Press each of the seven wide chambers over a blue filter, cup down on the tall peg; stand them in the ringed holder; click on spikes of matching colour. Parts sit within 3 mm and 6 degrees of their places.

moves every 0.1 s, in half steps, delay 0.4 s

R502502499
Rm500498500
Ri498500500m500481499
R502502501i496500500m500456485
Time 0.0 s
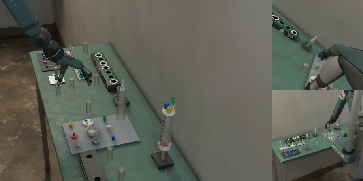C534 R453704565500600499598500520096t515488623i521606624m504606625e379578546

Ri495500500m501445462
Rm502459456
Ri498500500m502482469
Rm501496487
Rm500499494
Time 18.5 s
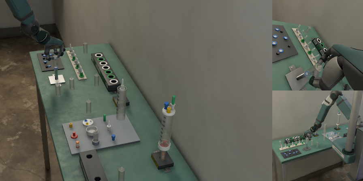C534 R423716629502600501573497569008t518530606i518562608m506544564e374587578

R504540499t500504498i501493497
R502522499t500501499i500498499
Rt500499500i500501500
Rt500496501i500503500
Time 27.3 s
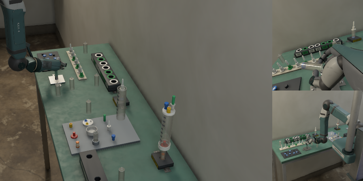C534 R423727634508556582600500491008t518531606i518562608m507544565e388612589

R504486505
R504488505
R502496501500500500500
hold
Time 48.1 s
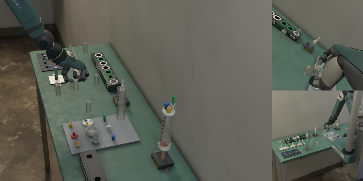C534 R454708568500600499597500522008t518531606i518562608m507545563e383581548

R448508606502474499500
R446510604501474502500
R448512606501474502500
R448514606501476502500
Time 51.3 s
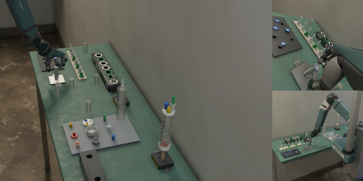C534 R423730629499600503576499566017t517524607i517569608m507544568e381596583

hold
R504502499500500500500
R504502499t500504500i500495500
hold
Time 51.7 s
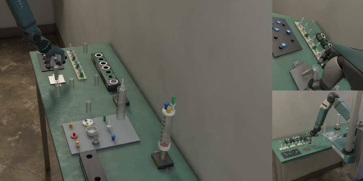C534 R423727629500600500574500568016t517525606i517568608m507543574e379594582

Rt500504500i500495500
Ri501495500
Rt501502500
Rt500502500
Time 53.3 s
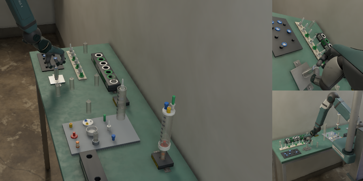C534 R423727629500600500573500568001t517535606i519558607m507544574e379594582

Rt501498504
Rt501500502i499501502m500499499
Rt501504500i500497500m500500497
R501524496t502506499i501495499
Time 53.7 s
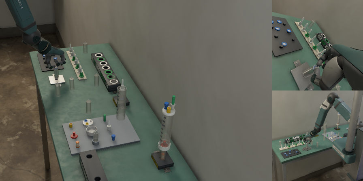C534 R423728629501600501573499568000t517536604i519558605m507544574e380595583

R503508497t501501501i500499501
R506492498501504504500t500492505i498508504m500500501
R506486498513520509500t499486504i498514504m499500502
R503486497525538514500t499488502
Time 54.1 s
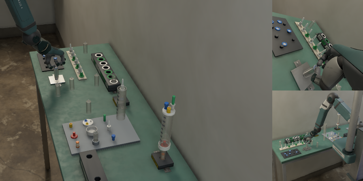C534 R423728629501600501573499568000t517538602i519557604m507544572e380595583

R503492497536550519500t499491501m500500502
R504498499543556519500t500496500
R501502498548556518500
R501504496552552515500
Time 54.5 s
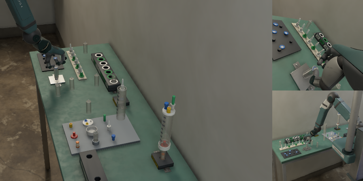C534 R423726629497600506579499561011t517529606i518566607m506544573e379594582

R501508496557548511500
R501514498560544508500
R502526499560536506500
R501538498555528503500i500499500
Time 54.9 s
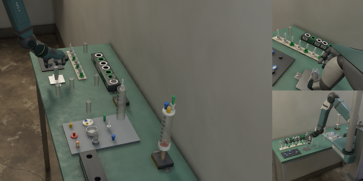C534 R422725630493592539597497525018t517524606i517570608m506544574e380595582

R503554497540518501500t500503499i500497499m500500499
R503562495521510500500t500501500i500499500m500499500
R503554497508504500500t500502499i500498499m500500499
R501540498t500504500i500495500m499500500
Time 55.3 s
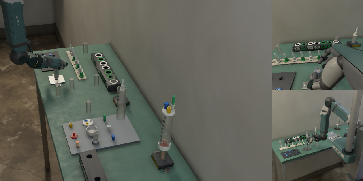C534 R423728631504567574600499495018t517524606i517570608m506544574e386605586

R502522499
Ri500496501m500500501
R504502499t501502500i501495500
Rt501502500i501495500
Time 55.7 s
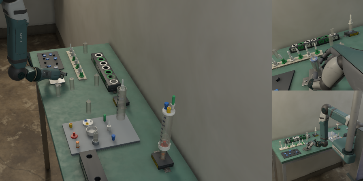C534 R423738631509556582599500489015t517526606i517567607m506544574e391622591

Rt500498500i500499499
Rt500501499i500499498m500500498
Rt500503499i500498498m500500497
Rt500504499i500497499m500500497
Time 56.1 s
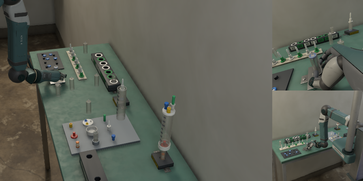C534 R423740631509556582599500489009t518529606i518562608m506543574e392625591

Rm500500497
Ri501496499m500500497
Rm500500497
Rm500500497
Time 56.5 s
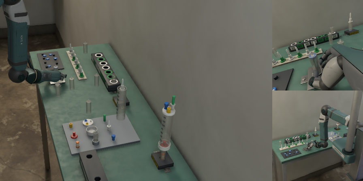C534 R423740631509556582599500489008t518530606i518562607m506544572e392625591

R502500499
R502488499m500500497
R502474499
R502456499
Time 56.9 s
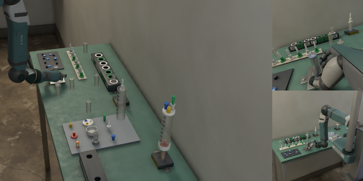C534 R423740631509556582599500489008t518531606i518562608m506544569e392625591

R502446499
R502448499
R502458499
R502474491
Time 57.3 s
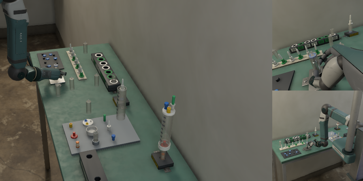C534 R423737631509556582599500489008t518531606i518562608m506544566e391622591

R501490481500502500500
R499502475500504500500
R500506477
R500514485500502500500
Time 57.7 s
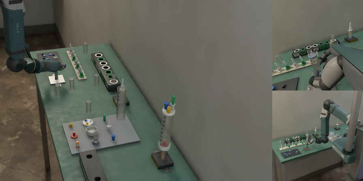C534 R423726631509556582599500489008t518531606i518562608m506544565e388612588

R501518496
R505512511500498500500
R507502525500496500500
R507496531500496500500
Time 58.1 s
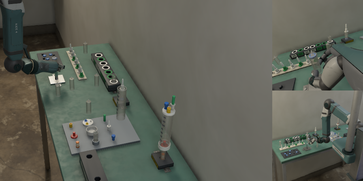C534 R422725626511556582599500487008t518531606i518562608m506544565e389610586

R505498532500496500500
R506502529500496500500
R506504523
R505506517501498502500
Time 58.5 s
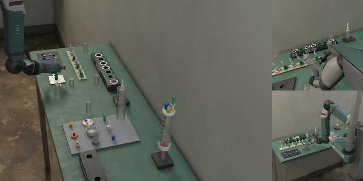C534 R423727629510556582599500488007t518531606i518562608m506544565e389612587

R504510513
R502510508500498500500
R503508503
R503496503
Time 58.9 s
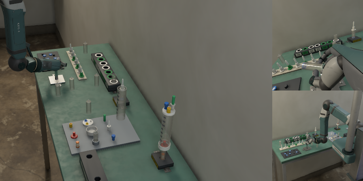C534 R423727634508556582600500491007t518531606i518562608m506544565e388612589

R504488505
R504488505
hold
R502500499
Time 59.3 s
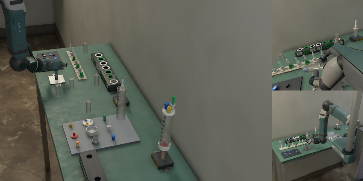C534 R423728636507556582600500492007t518531606i518562608m506544565e388613590

hold
hold
hold
R529492498487496491500
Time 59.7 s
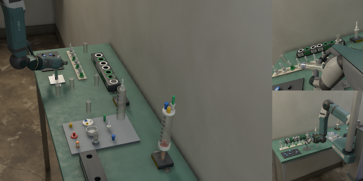C534 R423726637507556583600500492007t518531606i518562608m506544565e387611590

R557484495473490478500
R581480494456484469500
R592482493446476461500
R592484493439472459500
R587488492437468461500
R581492494437466461500
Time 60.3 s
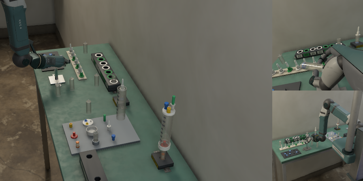C534 R428724636509563578600492495007t518531606i518562608m506544565e387609587

R578494495440464463500
R578498495440464463500
R578498495438462465500
R578502495438460465500
